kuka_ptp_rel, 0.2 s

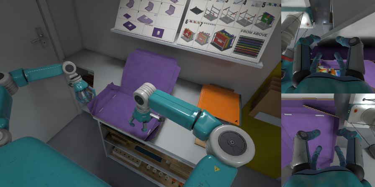R joints 113 47 -82 102 105 -79 -57, 458 -70 121, 11 8 -99, -72 70 -2, 56, tips 0 -34 123, 34 0 123, 0 35 123, -35 0 123. L joints 78 78 -66 93 118 -76 -105, 503 311 55, -1 -43 -90, 70 64 -32, 57, tips 0 35 123, 34 0 123, 0 -35 123, -35 0 123. Torso joints 272. Base. Camera 78 -230 678, 68 31 -67, 46 -89 6

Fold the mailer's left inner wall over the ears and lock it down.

R: PTP_REL {A1 1.69, A2 -8.53, A3 -2.70, A4 -1.06, A5 -3.75, A6 0.76, A7 7.40}
R: GRIP(56.0)
L: PTP_REL {A1 0.09, A2 0.03, A3 0.03, A4 0.00, A5 0.03, A6 -0.08, A7 0.04}
L: GRIP(56.4)
